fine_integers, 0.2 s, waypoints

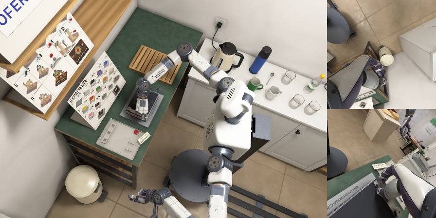R 503 -130 88, 2 2 -100, -21 98 1, 14, tips 14 32 123, 24 61 125, 6 62 125, -10 42 56, -22 42 51. L 462 402 160, 95 -3 -31, 31 1 95, 10, tips 15 -34 124, 24 -59 125, 7 -60 125, -10 -40 66, -21 -39 59. Camera 398 645 1703, -1 -46 -89, -98 -17 10
50338,-12980,8800,-3253,31014,243,1445,1428,3233,12334,2431,6128,12455,637,6230,12455,-1007,4182,5646,-2179,4159,5137,46246,40230,15966,14342,14222,10138,989,1522,-3444,12437,2353,-5908,12511,664,-5958,12511,-1000,-4030,6563,-2122,-3892,5929

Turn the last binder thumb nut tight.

50202,-12904,8750,1750,31081,298,21,1834,5622,11388,2138,4751,11936,566,4963,11945,-1013,4193,5632,-2142,4146,5163,46284,40275,15958,14342,14233,10140,979,1520,-3446,12435,2352,-5891,12506,646,-6040,12521,-1011,-4025,6539,-2089,-3895,5936
